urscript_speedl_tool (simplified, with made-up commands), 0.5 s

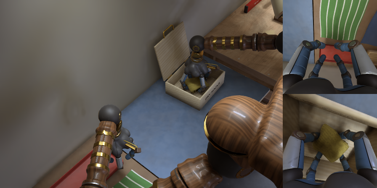R 196 1433 1355, 0 100 0, -92 0 -40, 88, tips 0 -55 180, 53 0 180, 0 53 180, -53 0 180. L -180 1272 796, 0 100 0, 18 0 -98, 48, tips 0 34 179, 34 0 179, 0 -34 179, -33 0 179. Base. Camera 1471, -5 74 67, 100 7 0

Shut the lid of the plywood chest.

right: speedl(in_tool([0.001, 0.001, -0.004, 0.00, 0.00, 0.00]), a=5)
right: rq_move(102)
right: set_thumb([0.000, -0.012, -0.002])
right: set_index([0.003, 0.000, -0.002])
right: set_middle([0.000, 0.002, -0.002])
right: set_ring([-0.001, 0.000, -0.002])
left: speedl(in_tool([0.000, 0.000, 0.000, 0.00, 0.00, 0.00]), a=5)
left: rq_move(192)
left: set_thumb([0.000, 0.000, 0.000])
left: set_index([0.000, 0.000, 0.000])
left: set_middle([0.000, 0.000, 0.000])
left: set_ring([0.000, 0.000, 0.000])
set_base([0.000, 0.000, 0.000])
